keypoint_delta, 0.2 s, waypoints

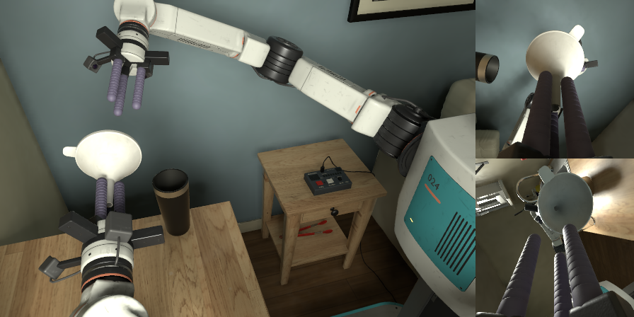R -218 351 588, 1 40 -92, -54 77 33, 36. L -215 420 430, -25 -3 97, -47 -87 -15, 16. Camera 740, 0 64 77, 100 0 0

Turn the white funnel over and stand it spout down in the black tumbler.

R501508474500504501499503502 L499499500507515503492487498
